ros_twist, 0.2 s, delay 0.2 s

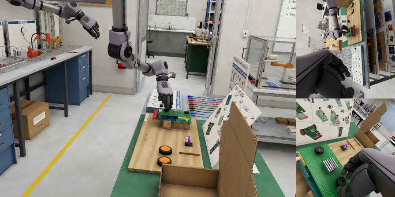R 326 -319 121, 0 1 -100, -61 -79 0, 26, tips 15 26 125, 22 68 126, 5 66 125, -12 42 57, -28 40 52. L 399 310 431, 64 0 -76, 14 98 11, 24, tips 15 -27 124, 22 -66 125, 5 -67 125, -11 -40 66, -27 -38 59. Base. Camera -817 -988 597, 78 54 -31, 58 -81 6

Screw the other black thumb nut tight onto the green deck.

right_twist: {linear: {x: 0.000, y: 0.001, z: 0.003}, angular: {x: -0.03, y: -0.01, z: 1.94}}
right_gripper: {position: 0.028}
right_thumb: {thumb_x: 0.000, thumb_y: 0.000, thumb_z: 0.000}
right_index: {index_x: 0.000, index_y: 0.000, index_z: 0.000}
right_middle: {middle_x: 0.000, middle_y: 0.000, middle_z: 0.000}
right_ring: {ring_x: 0.000, ring_y: -0.003, ring_z: 0.011}
right_little: {little_x: -0.003, little_y: 0.001, little_z: 0.005}
left_twist: {linear: {x: 0.000, y: 0.000, z: 0.000}, angular: {x: 0.00, y: 0.00, z: 0.00}}
left_gripper: {position: 0.025}
left_thumb: {thumb_x: 0.000, thumb_y: 0.000, thumb_z: 0.000}
left_index: {index_x: 0.000, index_y: 0.000, index_z: 0.000}
left_middle: {middle_x: 0.000, middle_y: 0.000, middle_z: 0.000}
left_ring: {ring_x: 0.000, ring_y: 0.000, ring_z: 0.000}
left_little: {little_x: 0.000, little_y: 0.000, little_z: 0.000}
cmd_vel: {linear: {x: 0.000, y: 0.000}, angular: {z: 0.00}}
